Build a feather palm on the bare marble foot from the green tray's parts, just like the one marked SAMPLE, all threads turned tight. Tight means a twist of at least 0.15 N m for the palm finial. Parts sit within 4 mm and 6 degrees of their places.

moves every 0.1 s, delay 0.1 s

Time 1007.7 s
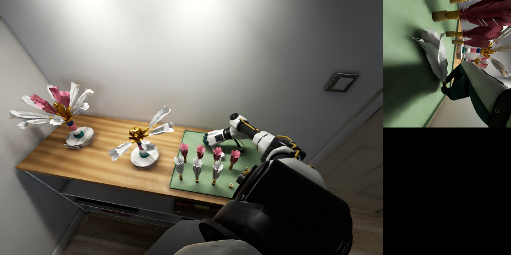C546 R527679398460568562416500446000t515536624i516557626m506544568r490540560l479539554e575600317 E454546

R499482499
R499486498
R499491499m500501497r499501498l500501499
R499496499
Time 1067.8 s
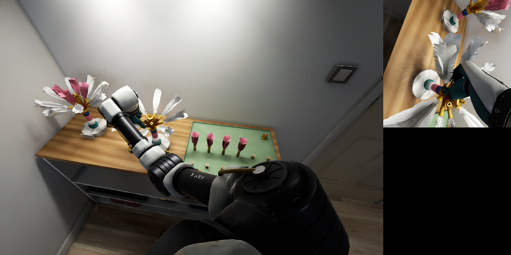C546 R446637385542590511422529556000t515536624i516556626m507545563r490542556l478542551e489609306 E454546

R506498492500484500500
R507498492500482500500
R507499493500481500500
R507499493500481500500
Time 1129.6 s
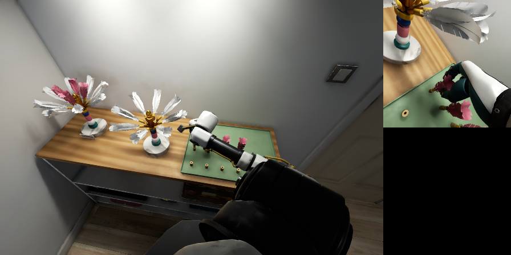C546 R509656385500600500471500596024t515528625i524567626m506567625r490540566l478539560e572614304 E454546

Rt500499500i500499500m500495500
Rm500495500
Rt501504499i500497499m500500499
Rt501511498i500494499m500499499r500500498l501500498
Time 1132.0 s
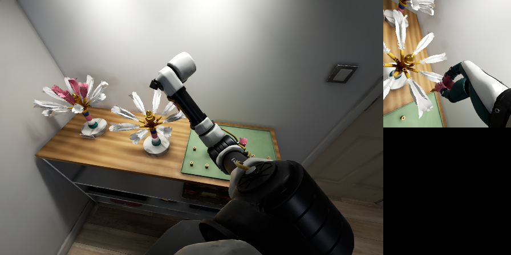C546 R481601398513598518441493581018t515530624i524563626m506563625r490543556l478542551e526609325 E454546

R453476488505490497500
R454481490505491497500
R456487492505491497500
R458491492505491497500
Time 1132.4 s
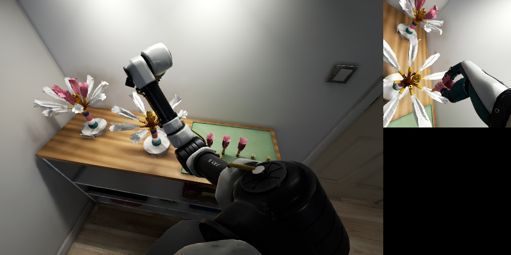C546 R460593395514595528429490570018t515530624i524563626m506563625r490543556l478542551e502606320 E454546

R463496491504492498500
R469499490503493498500
R475503487502494497500
R479505485502495497500
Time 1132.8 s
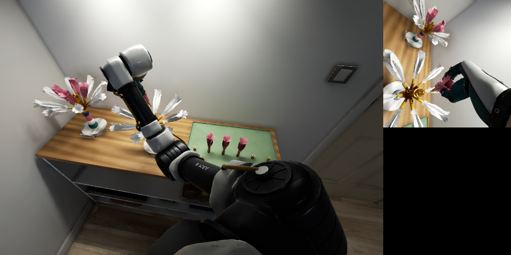C546 R449593392515593532423491563018t515530624i524563626m506563625r490543556l478542551e490604314 E454546

R484507483501496498500
R489507484500496498500
R493505487
R496504491500499498500
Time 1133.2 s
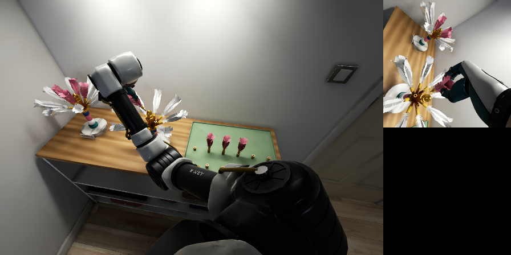C546 R444597386516593534419493559018t515530624i524563626m506563625r490543556l478542551e486606308 E454546

R498501495
hold
hold
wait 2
Rt501513496i499491497
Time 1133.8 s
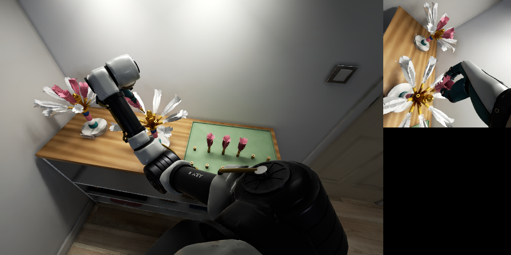C546 R443597385517593534419494559018t515530624i524563626m506563625r490543556l478542551e486606307 E454546

hold
hold
hold
hold
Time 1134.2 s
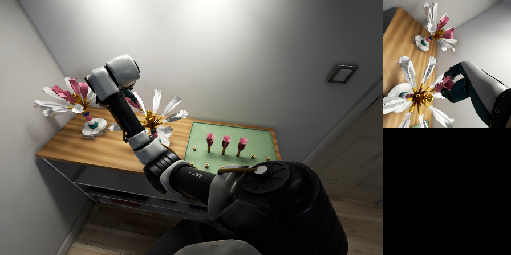C546 R443597385517593534419494559018t514530624i524562625m506563625r490543556l478542551e486606307 E454546

R501498498
hold
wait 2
R501500495t503513496
R502503491500500501500
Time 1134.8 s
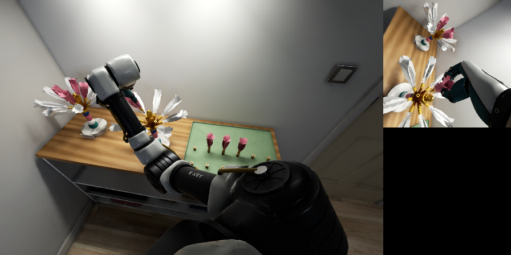C546 R443597385517593534419494559018t514530624i524562625m506563625r490543556l478542551e486606307 E454546

R503507486500501502500
R504510482501502502500
R505511482501503501500
R504510484
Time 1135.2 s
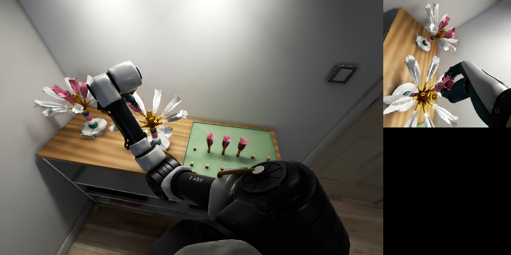C546 R445602379516593534421491561018t515530624i524562625m506563625r490543556l478542551e487612300 E454546

R503507489500501501500
R501504494
hold
R500499498
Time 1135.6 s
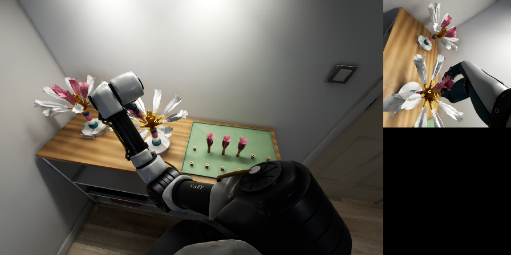C546 R446605376515593534422490561018t515530624i524562625m506563625r490543556l478542551e488614298 E454546

hold
hold
hold
Rt504513496
hold
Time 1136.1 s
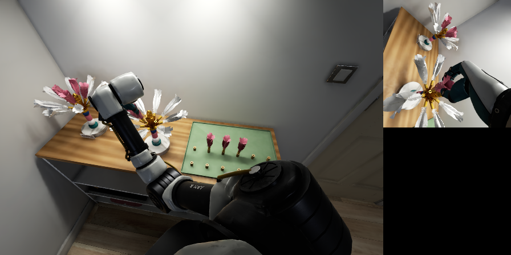C546 R446605376515593534422491561018t515530624i524562625m506563625r490543556l478542551e488614297 E454546

hold
R500499499
R500499499501501500500
R500500499
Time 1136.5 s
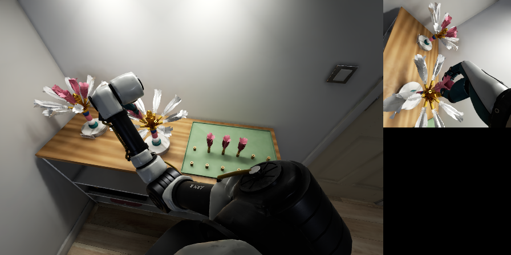C546 R446605376515593534422490562018t516530624i524563625m506563625r490543556l478542551e488614297 E454546

R500501499
R500502500500500499500
R501502500
R501502500t502513497i498491497
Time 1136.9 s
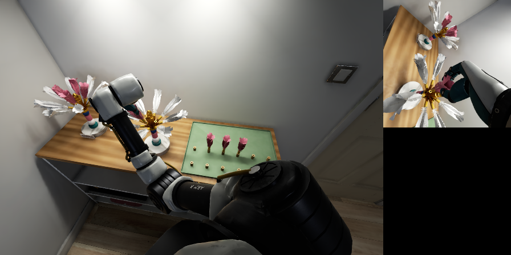C546 R446606377516593534422491562018t516530624i524563625m506563625r490543556l478542551e488614297 E454546

R501502500
hold
R500500499
R500500498
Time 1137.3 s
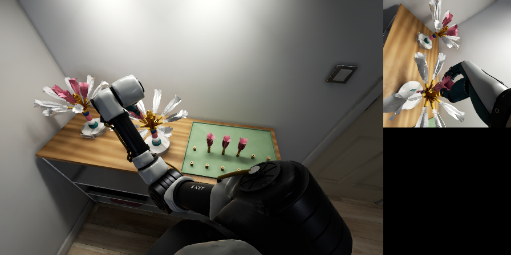C546 R446607377516593534422491562018t516529624i524563625m506562625r490543556l478542551e489615297 E454546

hold
hold
hold
R500498499
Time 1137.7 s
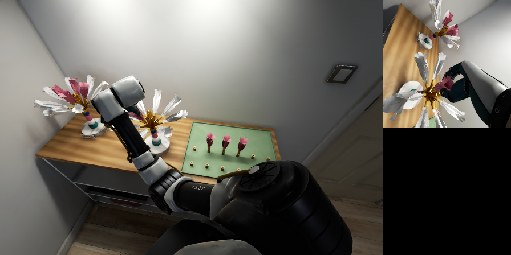C546 R446608377516593534422491562018t516529624i524563625m506562625r490543556l478542551e489615297 E454546

R500499499
R501501500
R501502500
R501503500t501514496m500497499
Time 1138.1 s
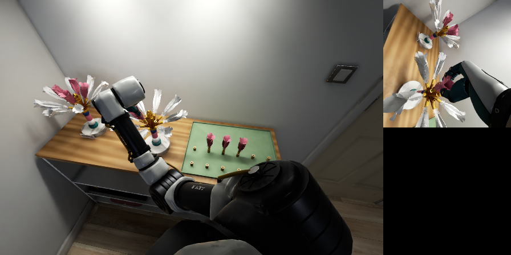C546 R447609378516593534422491562018t516529624i524563625m506562625r490543556l478542551e490616297 E454546

R501503500
R501503500
R501503500
R501503500
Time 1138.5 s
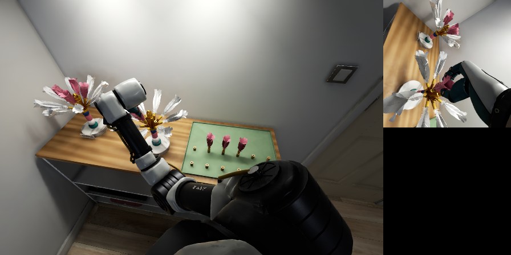C546 R447610378516593534422491562018t515530624i524563625m506563625r490543556l478542551e491616297 E454546

R501502499
hold
R500499499
hold
hold
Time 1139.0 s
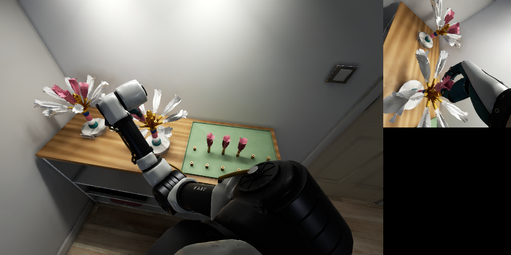C546 R447611379516593534422491562018t514529624i524563625m507563625r490543556l478542551e492617297 E454546

hold
Rt501507499i499496499m500498500
Rt501500500i500499500m500499500
Rt500498500i500502500m500502500
R500499498t500496500i500504500m500504500
Rt500490500i500512500m500512500r500499502l500499501
Rt500489500i500513500m500512500r500500504l501497503
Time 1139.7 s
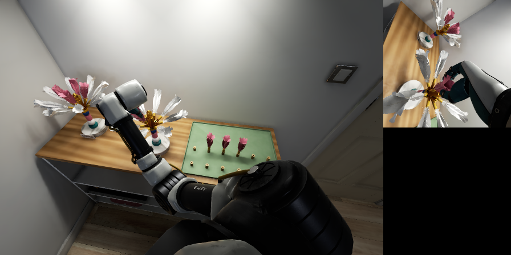C546 R447612379516593534422491562033t514522624i524570626m507570625r490543557l478541551e492617297 E454546

Rt501493500i500509500m500508500r500499504l500499504
Ri500503500r500497504l501499503
Rr500497504l501500506
Rr500499504
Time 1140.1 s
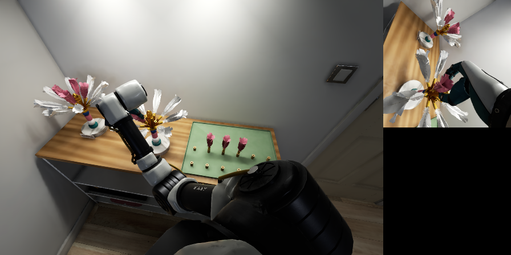C546 R447612379516593534422491562043t515517624i524576626m507576625r490540562l479539557e492617297 E454546

R500496498r500500504
R499493497r500500502
R499488495r500500502
R499484493
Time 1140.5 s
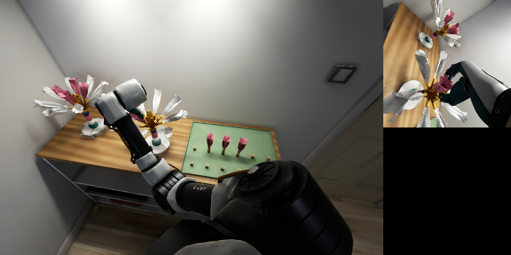C546 R447610378516593534422491562043t515518624i524576626m507576625r490540565l479539559e490616297 E454546

R502479493499497501500
R506477493498493501500
R514479496496490500500
R522485499494487500500
